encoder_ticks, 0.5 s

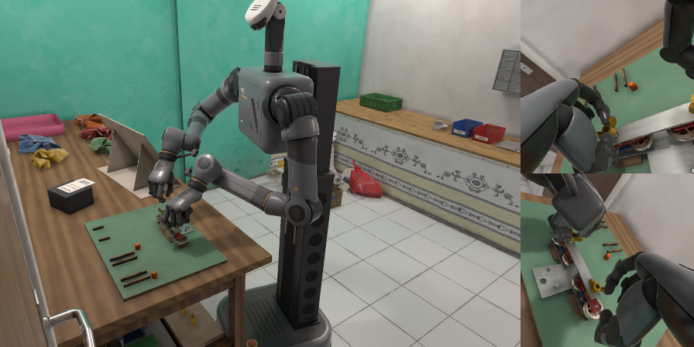R joints 22 55 -58 131 29 -56 28, 425 -50 878, 0 0 -100, 66 75 0, 11, tips 17 27 107, 26 65 109, 6 44 75, -13 41 67. L joints -4 21 -54 118 -36 -93 81, 412 101 848, 12 7 -99, -86 -50 -14, 3, tips 17 -32 107, 25 -57 109, 6 -45 63, -14 -43 57. Torso joints 697. Base. Camera 569 1180 1511, -35 -85 -40, -93 37 3
2294,2669,1392,3544,2377,1408,2366,11,17,27,107,26,65,109,6,44,75,-13,41,67,1999,2284,1434,3392,1635,985,2974,3,17,-32,107,25,-57,109,6,-45,63,-14,-43,57,697,0,0,2048

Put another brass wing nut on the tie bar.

2295,2669,1392,3544,2378,1408,2366,10,17,27,107,26,65,109,6,44,74,-13,41,67,1998,2284,1433,3383,1634,993,2980,0,18,-40,104,24,-49,105,6,-45,63,-13,-43,57,697,0,0,2048
